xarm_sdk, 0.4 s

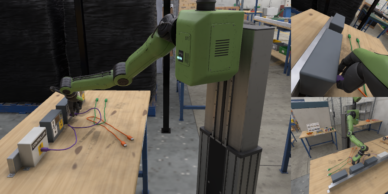R 419 -633 48, 15 -7 -99, -65 -76 -4, 7, tips 8 40 123, 24 61 126, 4 62 126, -10 42 56. Base. Camera 622 786 645, -39 -85 -35, -91 42 -2
arm.set_servo_cartesian([418.9, -632.7, 48.4, -177.6, -9.3, -40.7])
arm.set_gripper_position(62)
arm.move_thumb(8.0, 39.5, 123.0)
arm.move_index(23.8, 60.7, 126.0)
arm.move_middle(3.6, 62.3, 126.3)
arm.move_ring(-10.1, 42.1, 56.0)
base.move(0.0, 0.0, 0.0)

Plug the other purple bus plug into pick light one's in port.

arm.set_servo_cartesian([433.9, -632.5, 56.2, -176.6, -11.7, -39.9])
arm.set_gripper_position(0)
arm.move_thumb(18.0, 64.4, 112.0)
arm.move_index(21.0, 43.8, 119.7)
arm.move_middle(5.1, 44.1, 118.6)
arm.move_ring(-10.1, 42.2, 56.0)
